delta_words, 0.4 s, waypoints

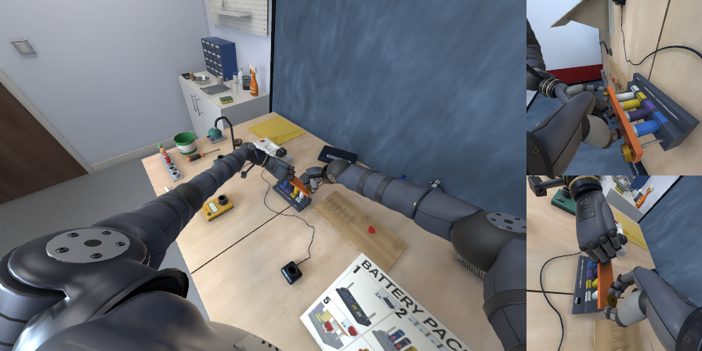R 193 568 483, 0 100 0, -19 0 98, 20, tips 15 29 124, 24 64 126, 6 64 125, -10 40 66, -22 39 60. L 121 575 563, 68 60 42, -53 1 85, 1, tips 15 -35 124, 16 -59 126, 7 -43 74, -9 -40 66, -22 -39 60. Base. Head 29 46. Camera 687, 0 71 70, 100 0 0

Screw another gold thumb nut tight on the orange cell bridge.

R down 2 away 2 cw 1 close 20t503531487i498484494m499485493r500500497l501500497 L left 1 down 15 tipleft 2 open 1t500500501i502499500m500500500r500500500l500500499 B500500500
